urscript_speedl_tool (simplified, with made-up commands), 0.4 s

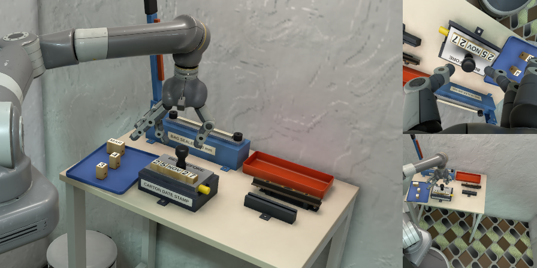R 5 745 1389, 0 100 0, -99 0 12, 63, tips 0 -44 176, 30 118 163, 0 42 178, -30 119 162. Base. Camera 903, 3 46 89, 100 -7 0

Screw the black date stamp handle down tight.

speedl(in_tool([0.051, 0.031, -0.134, 0.00, 0.00, 0.00]), a=5)
rq_move(145)
set_thumb([0.000, 0.000, 0.000])
set_index([0.000, 0.008, -0.008])
set_middle([0.000, 0.003, 0.000])
set_ring([0.000, 0.000, 0.000])
set_base([0.000, 0.000, 0.000])
